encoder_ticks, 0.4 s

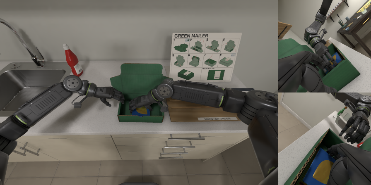R joints 73 35 -92 100 93 -45 -31, 463 -8 932, 0 5 -100, 5 100 5, 81, tips -4 -16 98, 18 88 102, 2 89 103, -12 90 101, -25 100 76. L joints 43 50 -49 101 111 -59 -62, 476 117 990, 6 -37 -93, -2 93 -37, 60, tips 12 -4 105, 18 -78 105, 3 -76 106, -10 -75 102, -23 -77 91. Torso joints 780. Base. Head 0 48. Camera 134 1 1448, 67 0 -74, 0 -100 0
2875,2451,1003,3183,3109,1541,1699,81,-4,-16,98,18,88,102,2,89,103,-12,90,101,-25,100,76,2542,2622,1491,3197,3308,1375,1342,60,12,-4,105,18,-78,105,3,-76,106,-10,-75,102,-23,-77,91,780,0,0,2048,2048,2591

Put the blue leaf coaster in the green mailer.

2878,2448,997,3186,3099,1538,1711,81,7,-29,91,17,105,94,3,104,96,-11,104,94,-26,105,70,2585,2745,1451,3304,3205,1510,1818,61,12,-3,105,18,-76,106,3,-77,105,-10,-77,102,-23,-78,91,779,0,0,2048,2048,2590
